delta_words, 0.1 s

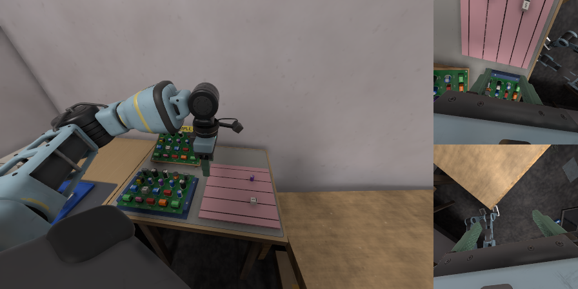R 425 256 -94, 0 100 0, 85 0 -53, 110. L -27 326 336, 1 100 -1, -14 0 -99, 60. Base. Head 32 36. Camera 474, 0 59 81, 100 0 0

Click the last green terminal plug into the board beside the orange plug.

done
